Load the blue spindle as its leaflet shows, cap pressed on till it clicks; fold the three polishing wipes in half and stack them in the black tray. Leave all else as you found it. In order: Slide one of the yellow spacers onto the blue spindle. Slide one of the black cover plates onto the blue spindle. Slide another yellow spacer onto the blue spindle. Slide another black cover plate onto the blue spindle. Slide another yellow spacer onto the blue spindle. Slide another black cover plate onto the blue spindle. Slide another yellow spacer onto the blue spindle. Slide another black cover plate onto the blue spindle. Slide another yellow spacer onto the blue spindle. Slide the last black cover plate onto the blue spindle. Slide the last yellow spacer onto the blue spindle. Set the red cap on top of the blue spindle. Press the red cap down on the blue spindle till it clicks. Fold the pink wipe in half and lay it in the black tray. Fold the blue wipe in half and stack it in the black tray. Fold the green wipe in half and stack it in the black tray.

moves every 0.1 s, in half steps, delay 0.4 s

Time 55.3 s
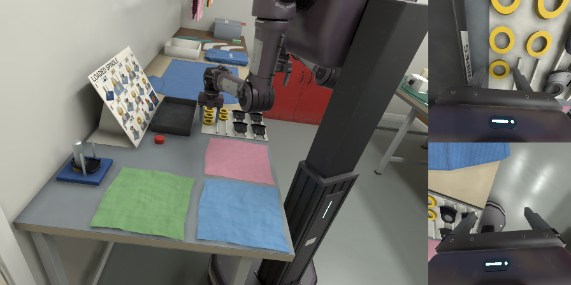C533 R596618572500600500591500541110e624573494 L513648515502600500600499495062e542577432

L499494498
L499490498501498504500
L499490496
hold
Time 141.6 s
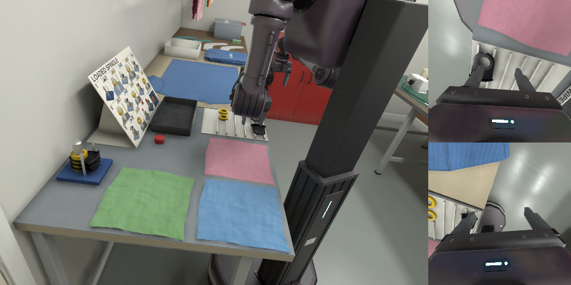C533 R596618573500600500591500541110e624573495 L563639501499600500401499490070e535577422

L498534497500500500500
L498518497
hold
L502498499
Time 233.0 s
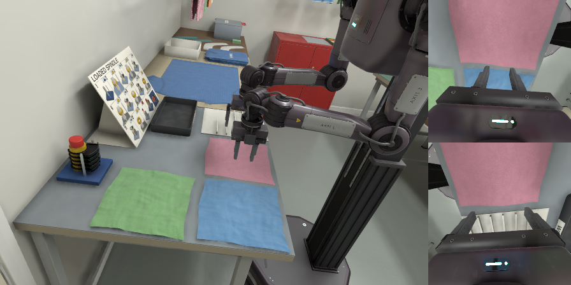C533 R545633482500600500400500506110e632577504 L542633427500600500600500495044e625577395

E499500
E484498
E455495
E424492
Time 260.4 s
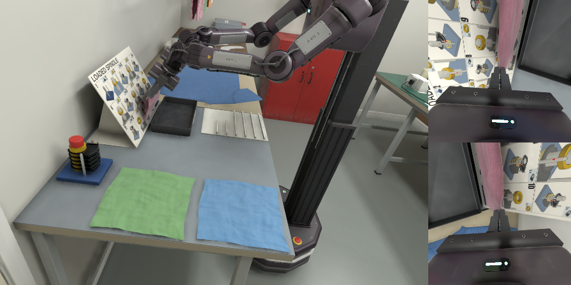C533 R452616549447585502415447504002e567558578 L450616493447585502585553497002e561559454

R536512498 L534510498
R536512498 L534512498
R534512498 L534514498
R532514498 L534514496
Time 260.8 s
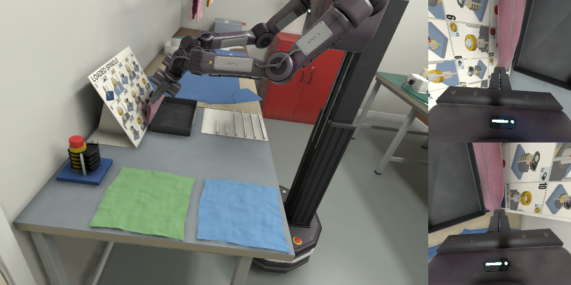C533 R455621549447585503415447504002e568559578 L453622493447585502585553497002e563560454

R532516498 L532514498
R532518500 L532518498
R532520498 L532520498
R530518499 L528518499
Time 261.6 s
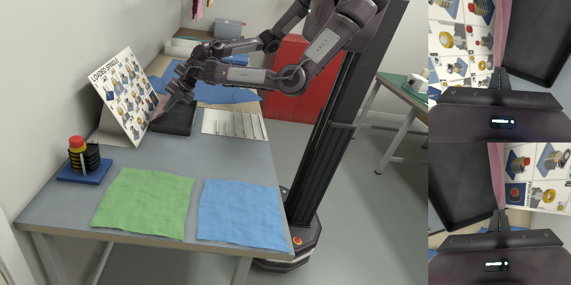C533 R469629548447585502415447504002e580566584 L467629493447585502585553497002e573566447

hold
hold
R504498500
hold
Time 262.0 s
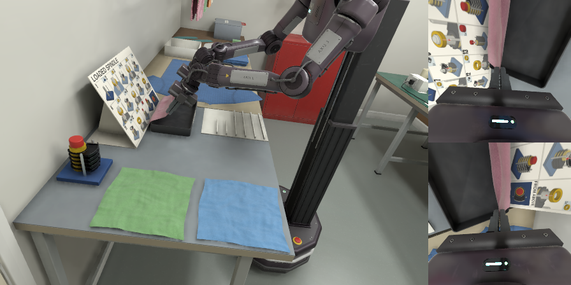C533 R472631548447585503415447504002e582567585 L469631493447585502585553497002e575567446

L502496500
hold
hold
hold
R510508500 L510508500
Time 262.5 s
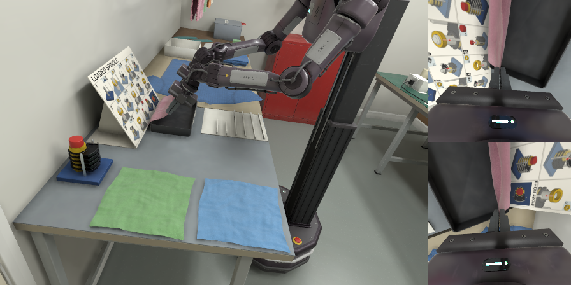C533 R472631548447585503415447504002e582567585 L469631493447585502585553497002e575567446

R518518499500500502500 L518518501
R522522499 L524524499
R522522501500500502500 L524524499500500502500
R524526499 L524524499
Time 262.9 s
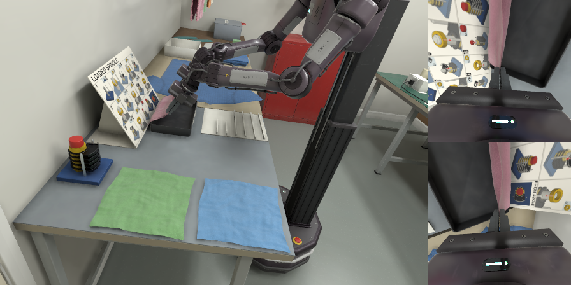C533 R472631548447585502415447504002e582567585 L469631493447585502585553497002e575567446

R522524499500500502500 L522522499500500502500
R522522499 L522522499
R522520499 L522522499
R522518499e512506495 L522518499
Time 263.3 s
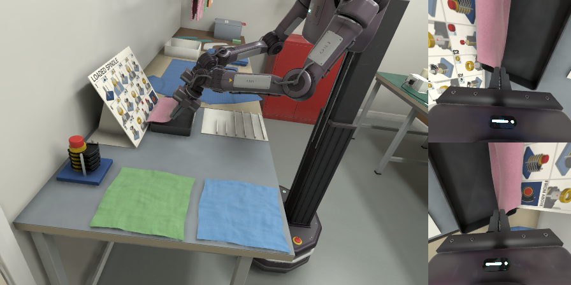C533 R476637548446584503416446504002e585568586 L474637493447585502584553497002e578569445

R522516499 L522516499
R522516499 L522516499
R520516499 L520516499
R520516499 L520514499e512506505
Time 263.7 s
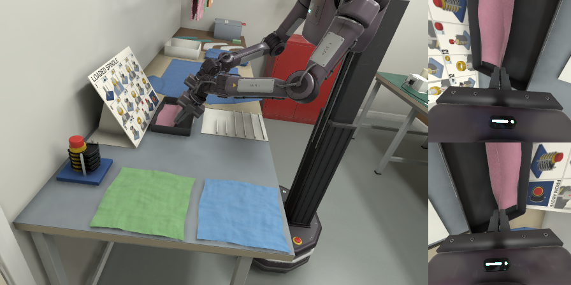C533 R481642548446584503416445504002e588569587 L478642492446584502584554497002e581570443

R518514501 L518514499
R512506501 L512508499
hold
hold
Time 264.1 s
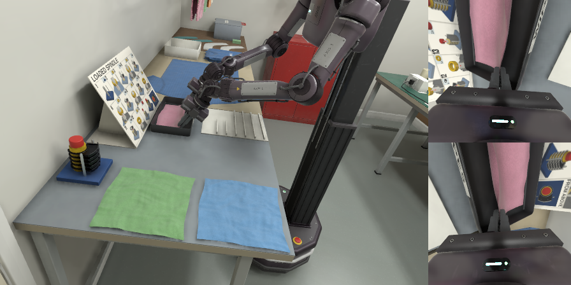C533 R485646548445584502416445504002e591571587 L482646492446584502584554497002e583570442

L502498500
hold
R502498500500500500511 L502498500500500502511
hold
L504498500500500500500
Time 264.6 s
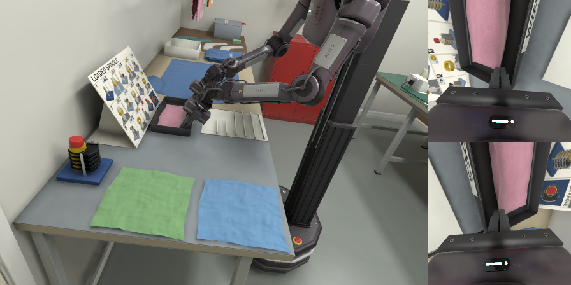C533 R487647548446584503416446504002e592571588 L484647492446584502584554497002e585571443

hold
L502500500
hold
hold
L502498500
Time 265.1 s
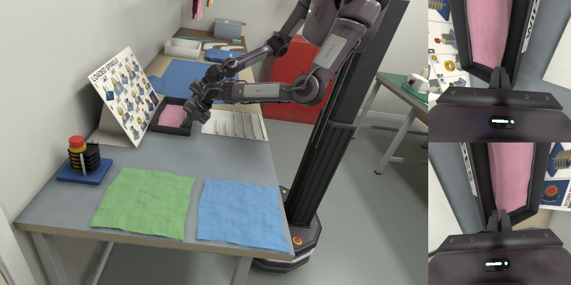C533 R487647548446584503416446504013e592571588 L484647492446584502584554497002e585571442

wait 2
R508488500 L508488500
R514478499 L512478499
R516474499 L516472499
R516474497 L516472499
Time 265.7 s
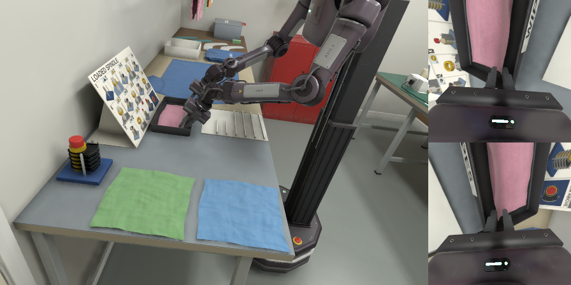C533 R487647548446584503416446504013e592571588 L484647492446584502584554497013e585571442

R516472499 L514472501
R518470499500500498500 L518470499500500498500
R526466497500500492500 L526466501500500492500
R536464496499500486500 L536462500499500484500
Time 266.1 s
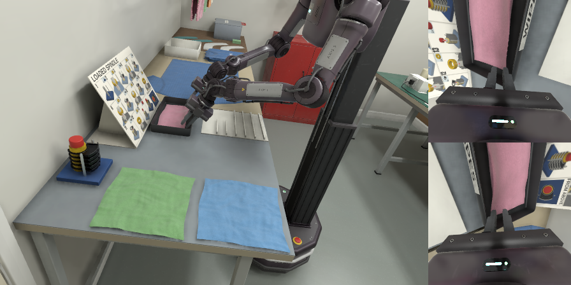C533 R489643547446584502416446504013e594571590 L487643492446584502584554497013e587571440

R550466498499500478500 L550466500499500478500
R564472497499500472500 L564472499499500472500
R578486496498500468500 L578486498498500468500
R588500498498500466540 L586498498498500466540
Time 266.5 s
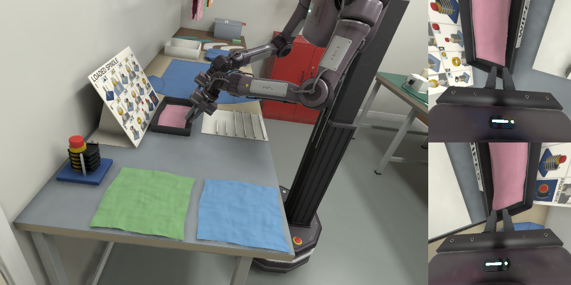C533 R494636547449586502414449504013e598571592 L492636492450586502586550496013e590572438

R590506498498500466540 L588506498498500466540
R586506496498500466540 L586506498498500468540
R576506496499500470540 L574506499499500472539
R562506497499500476526 L560504499499500476500
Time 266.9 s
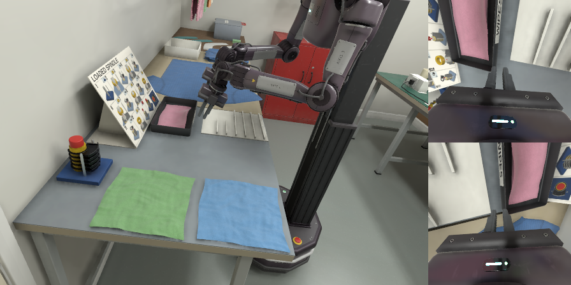C533 R509632547469595501405469504013e606575586 L506631492469595502595531496013e599575443

R548504498501500482500 L546504500499500480500
R534502498501502488500 L534502500499500486500
R518500499500500494500 L518500499
hold
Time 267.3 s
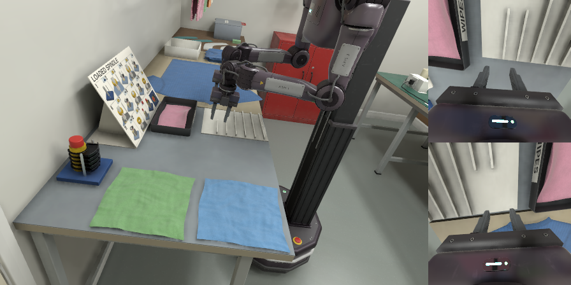C533 R526633546492600500400492504051e615577573 L524633491492600501600508496052e609577454

hold
L502500500
hold
hold
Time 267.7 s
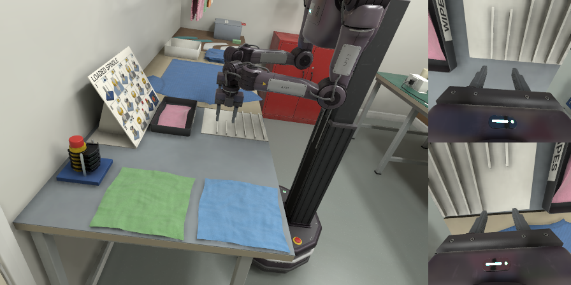C533 R532633546499600500400499505056e618577569 L529633491500600501600500496055e613577459

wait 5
B500502500
L502500500 B499506500
B498513499
L502500496500500500500 B497521499
B496528499
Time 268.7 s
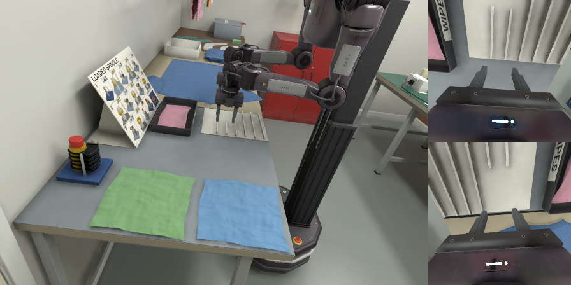C533 R532633546499600500400499505056e618577569 L529633491500600500600500496055e613577459

B495534499
B495540499
L502498500 B494545499
R502500498 B493550498
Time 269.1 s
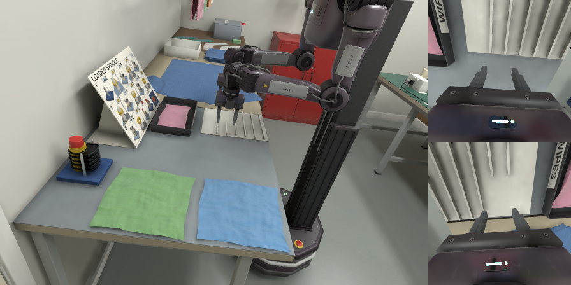C533 R533634540499600500400499505056e619577563 L530633485500600500600500495055e613577454

B492554498
B492557498
B492560498
B491563498
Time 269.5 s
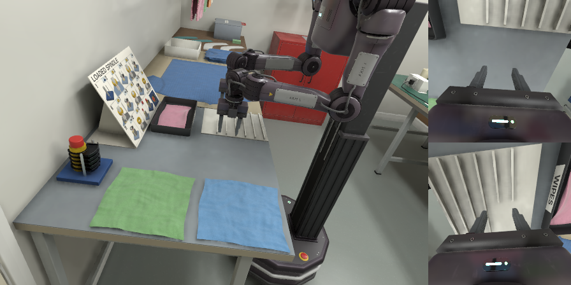C533 R534634521499600500400499505056e621577546 L531633467500600500600500495055e614577436

B491564498
B491565498
B491565498
B491564498
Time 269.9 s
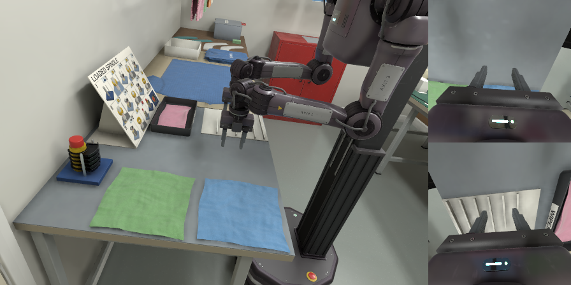C533 R537634495499600500400499506056e623577521 L534633441500600500600500494055e616577411

B491562498
B492560498
B492557498
B493553498
